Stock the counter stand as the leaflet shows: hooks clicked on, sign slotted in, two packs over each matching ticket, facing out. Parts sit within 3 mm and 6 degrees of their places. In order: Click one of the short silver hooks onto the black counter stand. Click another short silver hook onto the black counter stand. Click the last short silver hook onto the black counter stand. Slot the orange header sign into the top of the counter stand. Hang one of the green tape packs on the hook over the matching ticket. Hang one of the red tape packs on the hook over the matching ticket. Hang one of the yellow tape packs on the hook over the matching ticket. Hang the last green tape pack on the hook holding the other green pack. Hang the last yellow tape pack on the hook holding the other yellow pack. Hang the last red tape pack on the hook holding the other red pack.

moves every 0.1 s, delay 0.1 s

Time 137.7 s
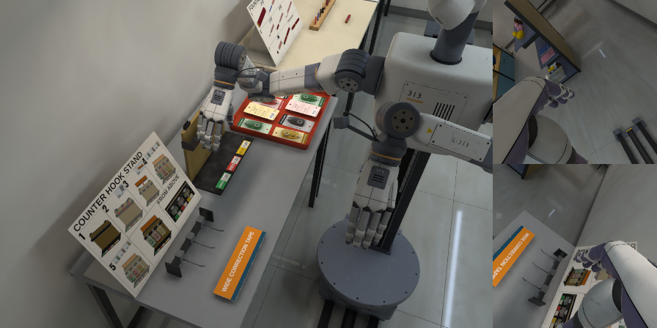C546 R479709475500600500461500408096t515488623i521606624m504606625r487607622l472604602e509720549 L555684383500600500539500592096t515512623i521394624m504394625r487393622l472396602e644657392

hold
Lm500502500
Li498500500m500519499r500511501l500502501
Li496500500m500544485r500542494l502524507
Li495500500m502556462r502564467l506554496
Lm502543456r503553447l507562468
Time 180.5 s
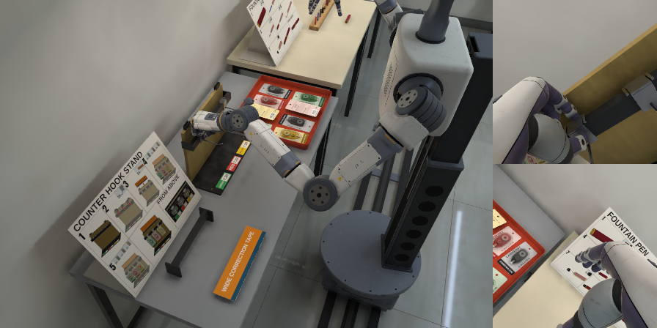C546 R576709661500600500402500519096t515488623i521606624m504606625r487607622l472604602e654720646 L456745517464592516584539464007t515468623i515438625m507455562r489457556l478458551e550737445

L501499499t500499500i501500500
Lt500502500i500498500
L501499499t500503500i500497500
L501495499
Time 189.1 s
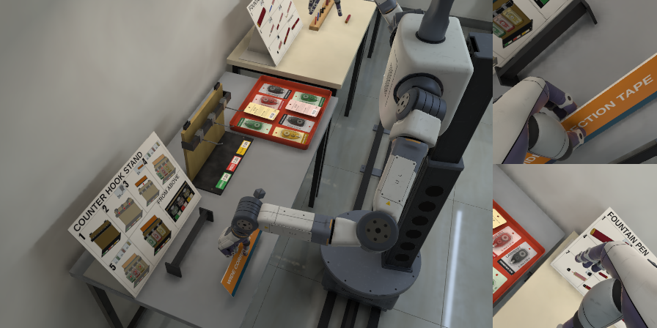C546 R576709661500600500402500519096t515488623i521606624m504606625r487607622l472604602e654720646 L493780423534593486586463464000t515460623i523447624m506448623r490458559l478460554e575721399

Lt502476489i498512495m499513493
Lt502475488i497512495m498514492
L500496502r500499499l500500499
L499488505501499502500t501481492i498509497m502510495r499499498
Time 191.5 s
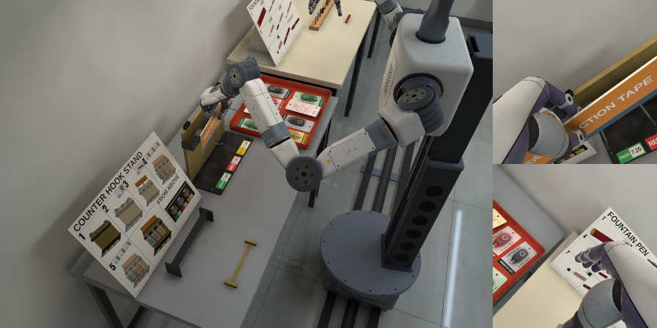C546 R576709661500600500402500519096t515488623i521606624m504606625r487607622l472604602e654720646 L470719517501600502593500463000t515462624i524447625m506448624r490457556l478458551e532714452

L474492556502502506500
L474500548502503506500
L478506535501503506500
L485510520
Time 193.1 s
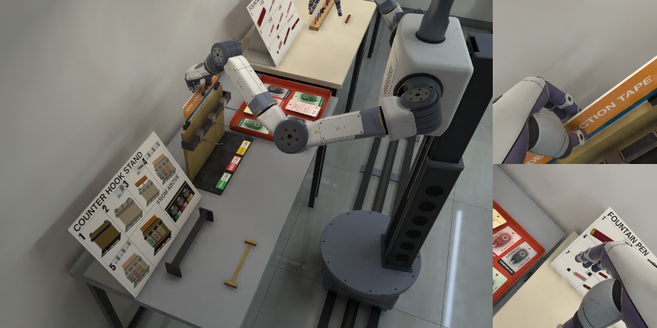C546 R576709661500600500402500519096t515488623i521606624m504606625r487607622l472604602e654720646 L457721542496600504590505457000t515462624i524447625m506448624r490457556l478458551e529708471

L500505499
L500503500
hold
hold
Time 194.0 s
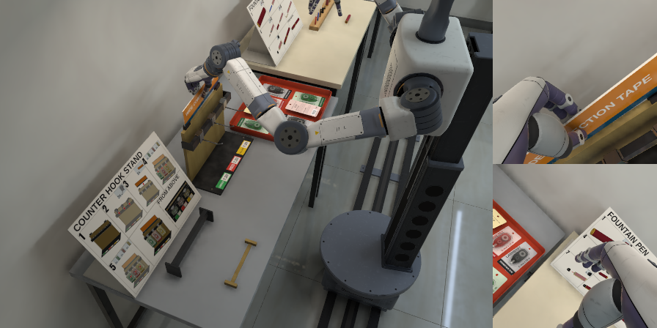C546 R576709661500600500402500519096t515488623i521606624m504606625r487607622l472604602e654720646 L457722542499600505590503456000t515462624i524447625m506448624r490457556l478458551e529708471

L501503499498500501500
L500504501497500501500
L500504501497500501500
L500503501497500501500
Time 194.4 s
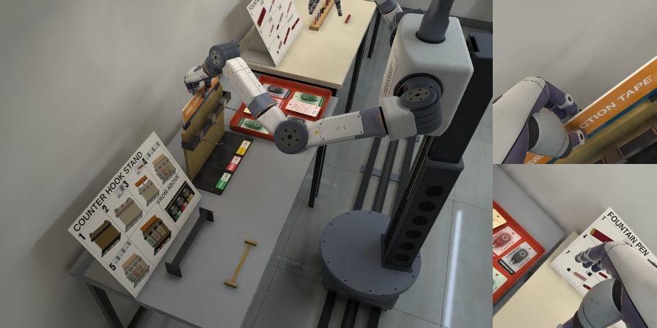C546 R576709661500600500402500519096t515488623i521606624m504606625r487607622l472604602e654720646 L457723542499600503590502456000t515462624i524447625m506448624r490457556l478458551e529708472

hold
hold
L500500500
hold
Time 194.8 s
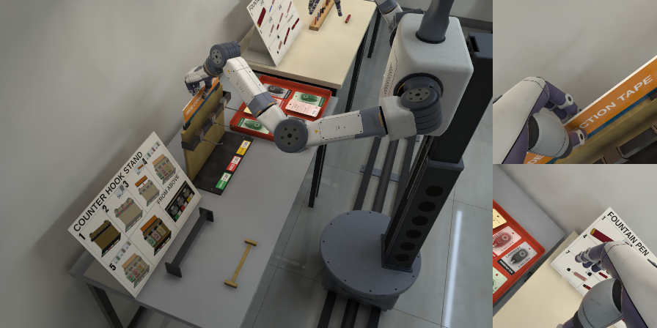C546 R576709661500600500402500519096t515488623i521606624m504606625r487607622l472604602e654720646 L457723542498600501590502456000t515462624i524447625m506448624r490457556l478458551e529708472

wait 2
Ri501500500r500492501l500499501
Ri502500500m501500500r500462496l502480507
Rm502500500r502437471l505448499
Ri502500500m502500500r502445450l507437472
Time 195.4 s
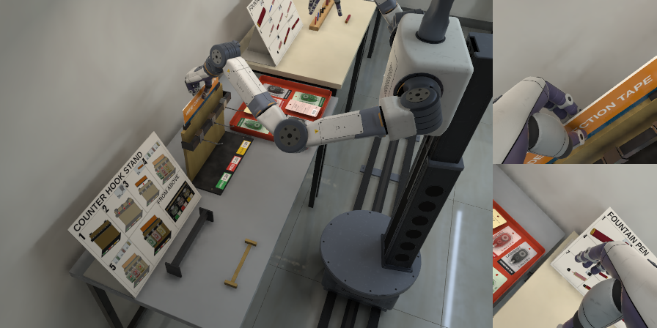C546 R576709661500600500402500519096t515488623i522605624m504606625r487583622l473593607e654720646 L457723542498600501590502456000t515462624i524447625m506448624r490457556l478458551e529708472

Rr502471451l505457452
Rr501494471
Rl500500481
Rr501501497
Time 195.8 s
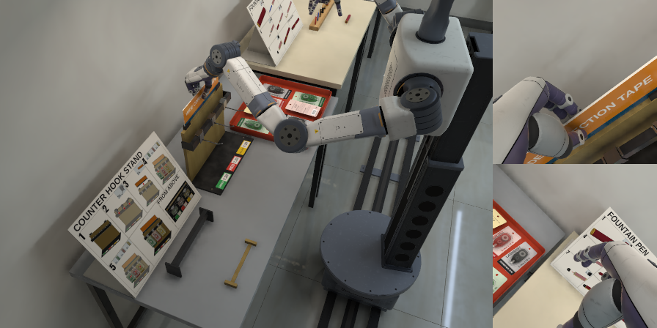C546 R576709661500600500402500519096t515488623i524605624m506606625r490540568l478539563e654720646 L457723542498600501590502456000t515462624i524447625m506448624r490457556l478458551e529708472

R500502499500497500500t500511501i500485501m500488500r500501498l501500498
R499505498499492500500t500512501 L500502500
R497514494498483499500t500513501i500487500m500488500 L500503500
R493526489497474498500t500512500i500490500m500488500 L500504500501500500500
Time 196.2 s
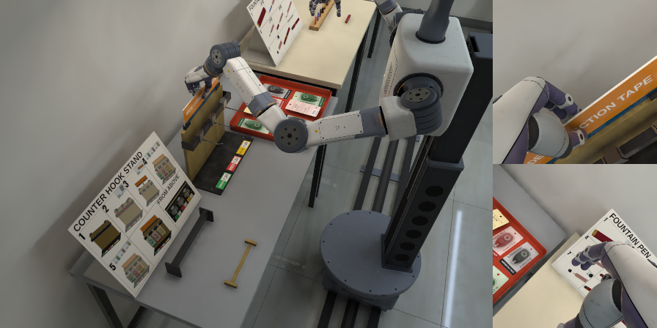C546 R576710660500600500401500515084t515496624i524593626m506597625r490540566l479539560e654721646 L457723542498600501590502456000t515462624i524447625m506448624r490457556l478458551e529708472

R490540483496468498500t500513500i500495500m500488500 L500504499t500497499i500501500m500502499
R487551478496467498500i500495500m500489500 Lt501500500i500501500m500501500
R486560475496468498500t500504500i500495500m500495500 Lt500502500i500498500m500498500
R486562474497470498500t500502500i500498500 Lt500504500i500495500m500495500
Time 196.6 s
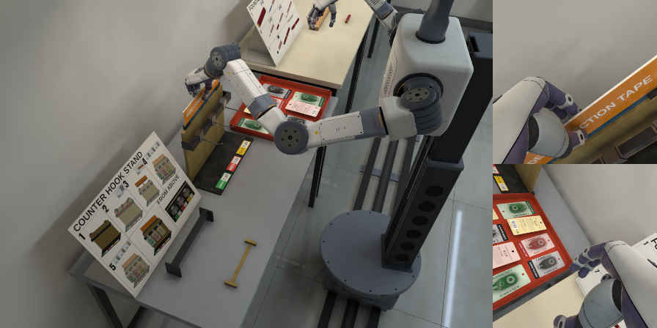C546 R572726653504600496404503472057t515511624i524584625m506583625r490540566l479539560e654725643 L457725542498600502590503456001t516463624i524446625m506448624r490457556l478458551e529709471

R486564473497472499500t501514499i499492500m500493499r500500498l500500498 Lt499509500i501488500m500488500r500501502l500501501
R486563474497473499500t500505500i500497500m500497500r500499500l500500499 L500498500i500490500m500489501r500501504l500500503
R486564474496473498500t501515498i499491499m500492498r500500498l500500498 L500495500l500501504
R486564475496472498500t499493500i500503500m500503500r500500501l500500501 L500490500t500502500r500501506l501503504
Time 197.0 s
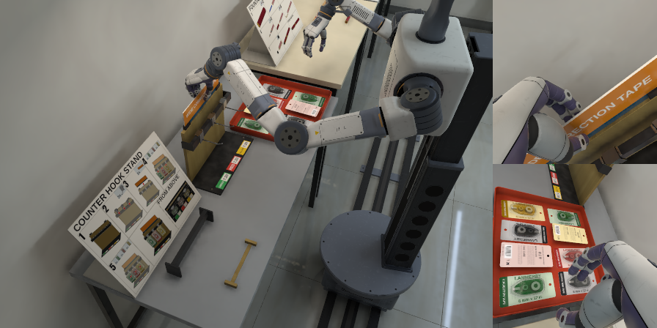C546 R567751643509599494422503438044t516519624i523578626m506578625r490540565l479539559e651729641 L457724542498600501590503456020t515471624i524436625m506437625r490458559l478459553e529709472

R487561477496470499500 L500484500t500501500i500498500m500498500l501502505
R489558480496468499500r500500502 L500476500501501501500r500501505
R492546486497471499500 L502474499502503505500t500511500i500489500m500488500
R495532491498478499500 L505477497505506512500t500513500i500487500m500486500l500500502
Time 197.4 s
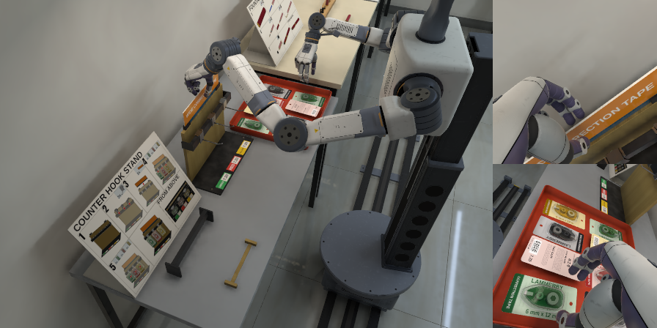C546 R562774634515599493453501412052t515513624i523581626m506580625r490540566l478539560e640732641 L457717542497600502590504456024t515472624i524434625m506434625r490460565l479461558e528706471

R498518495499486500500 L509483492508510522500r500500501e507523463
R499507497500493500500 L513489487510514531500
R500501499500498500500 L516494482510517536500
L518497478510518539500
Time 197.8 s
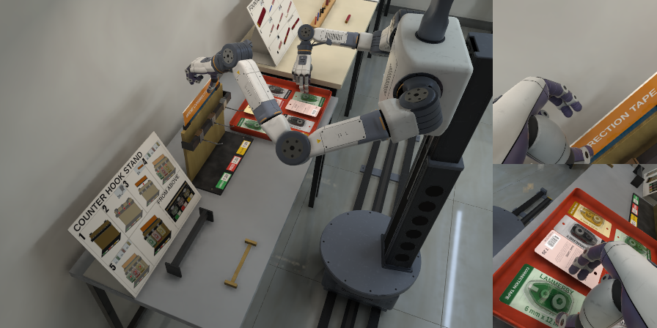C546 R561781633516599495469500405053t515513624i523581626m506580625r490540566l478539560e636734641 L460711539467593514576535446049t515485624i524421625m506421625r490460566l478461560e533717455

L517500473508518541500
L517502468505517541500
L517504462502516540500
L517506457500515538500
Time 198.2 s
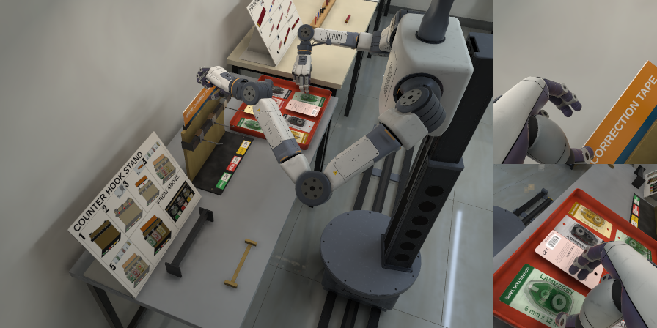C546 R562781633516598494468500405053t515513624i523581626m506580625r490540566l478539560e636734641 L465709529430563533533570437050t515485624i524421625m506420625r490460566l478461560e549729431

L517510451498514536500
L517514445495514534500
L518518439493514533500
L519522435491514530500
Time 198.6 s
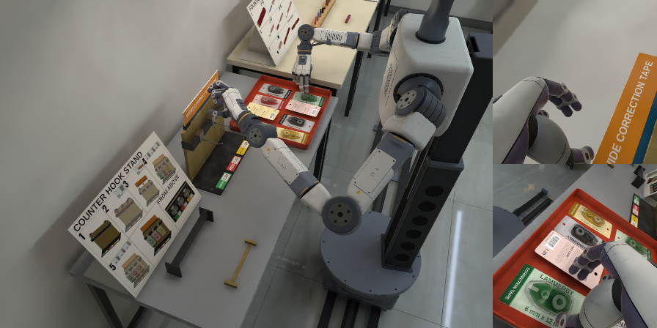C546 R562781633516598494468500405053t515513624i523581626m506580625r490540566l478539560e636734641 L471712511416528546487572432050t515485624i524421625m506420625r490460566l478461560e563723408

L520527431489514528500
L520530429487514525500
L520533429486514522500
L520534430486515519500
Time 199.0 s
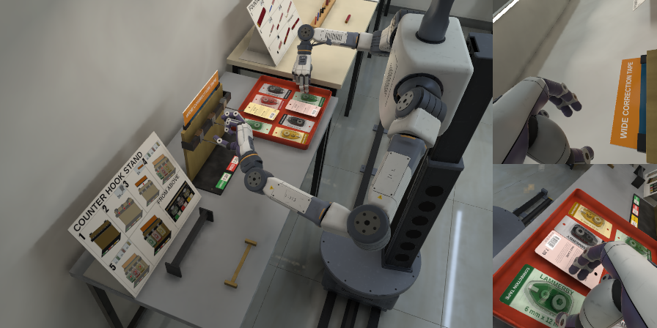C546 R562781633516599494468500405053t515513624i523581626m506580625r490540566l478539560e636734641 L479721485419505559451550428050t515485624i524421625m506420625r490460566l478461560e573712395

L520535431485516517500
L520537432483517515500
L518537435481519513500
L516534442479522510500
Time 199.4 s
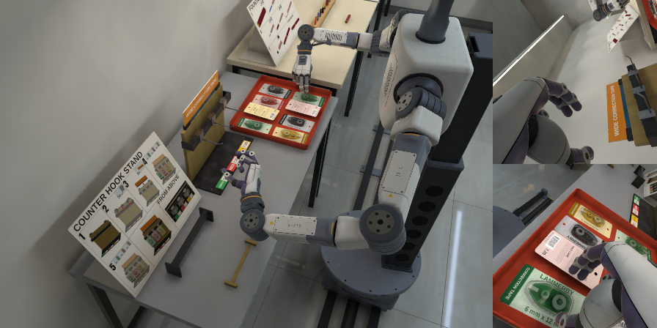C546 R562781633516598494468500405053t515513624i523581626m506580625r490540566l478539560e636734641 L488734460432502574428522434050t515485624i524421625m506420625r490460566l478461560e575707392

L512527454481521507500
L507518470484517504500
L504510484489511502500
L501504494
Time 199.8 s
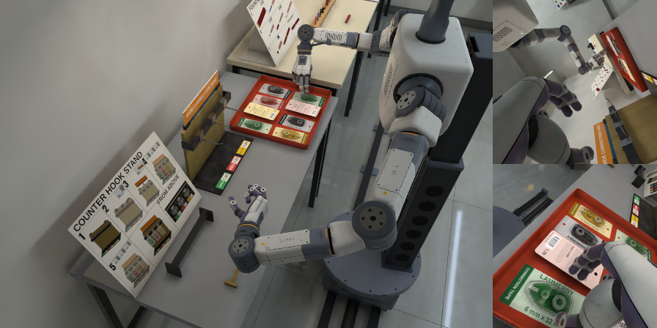C546 R562781633516598494468500405053t515513624i523581626m506580625r490540566l478539560e636734641 L493743445452515586413502451050t515485624i524421625m506420625r490460566l478461560e569707395

L500502498498502500500
L500501499
hold
hold
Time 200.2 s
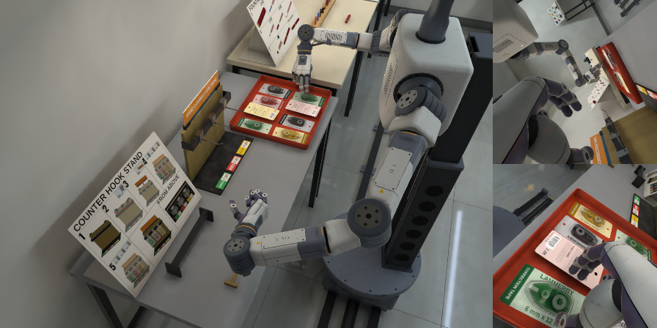C546 R562781633516598494468500405053t515513624i523581626m506580625r490540566l478539560e636734641 L493744444455518587411500454050t515485624i524421625m506420625r490460566l478461560e568707396

hold
hold
hold
R501501500
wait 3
R501506500500501500500
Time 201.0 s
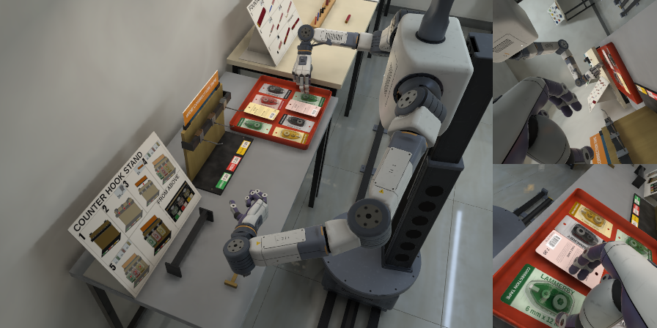C546 R562781633516598494468500405053t515513624i523581626m506580625r490540566l478539560e636734640 L493744444455518587411500454050t515485624i524421625m506420625r490460566l478461560e568707396

R502513500500502500500
R504521499500503500500
R504524499
R504523499501502500500
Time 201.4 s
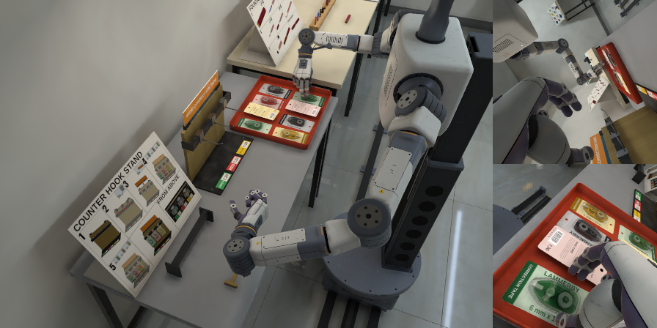C546 R563788633516598494466500406053t515513624i523581626m506580625r490540566l478539560e637735639 L493744444455518587411500454050t515485624i524421625m506420625r490460566l478461560e568707396

R503518499
R502511499
R501506500
hold
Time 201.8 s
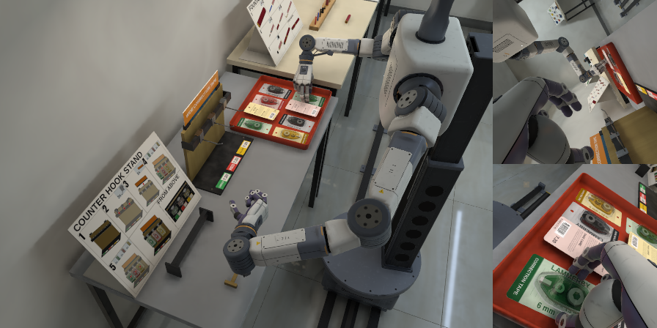C546 R564793632516599494465501406053t515513624i523581626m506580625r490540566l478539560e638737637 L493744444455518587411500454050t515485624i524421625m506420625r490460566l478461560e568707396

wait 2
Rt500506500i500489500m500490500
hold
Ri500495500m500496500
Rt501500500i500497499m500497500
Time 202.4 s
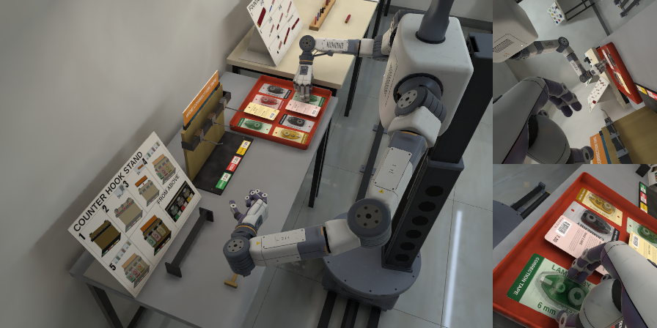C546 R564793632516599494465501406042t515516624i523573626m506574625r490540566l478539560e638737637 L493744444455518587411500454050t515485624i524421625m506420625r490460566l478461560e568707396

Rt501514498i500493498m500495498r500500499l501500499
Rt503529493i499484496m500486496r500500497l501500497
Rt504541486i498480494m500482493
Rr500500497
Rt504540486i497479494m499481493r500500497l501500497
